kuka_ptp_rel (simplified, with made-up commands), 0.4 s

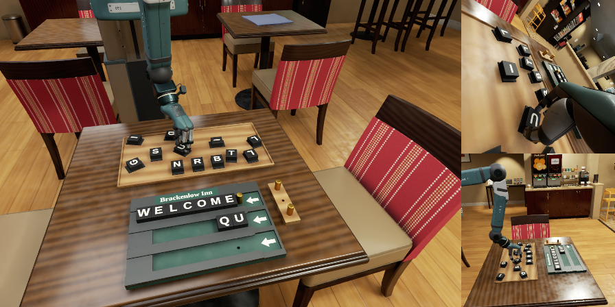R joints -11 74 121 -54 -15, 448 84 785, 7 -15 -99, 92 40 1, 23, tips 16 20 124, 15 72 125, 7 44 65. Torso joints 805. Camera 1182 -1 1328, -74 25 -62, 32 95 1

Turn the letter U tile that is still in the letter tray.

PTP_REL {A1 2.49, A2 2.02, A3 -1.52, A4 -2.06, A5 35.86}
GRIP(7.4)
